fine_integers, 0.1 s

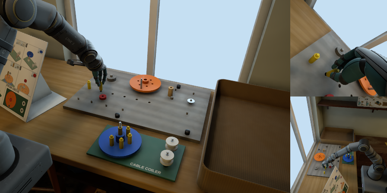R 581 -36 59, 0 1 -100, 100 0 0, 8, tips 13 27 104, 20 47 106, 5 49 105. Base. Camera -211 -500 613, 78 26 -56, 34 -94 4
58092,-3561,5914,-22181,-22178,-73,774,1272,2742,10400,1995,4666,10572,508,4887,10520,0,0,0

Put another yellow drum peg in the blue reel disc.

55461,-5978,8404,-22264,-22088,-58,0,1325,3141,10302,1977,4481,10495,472,4661,10456,0,-4,0
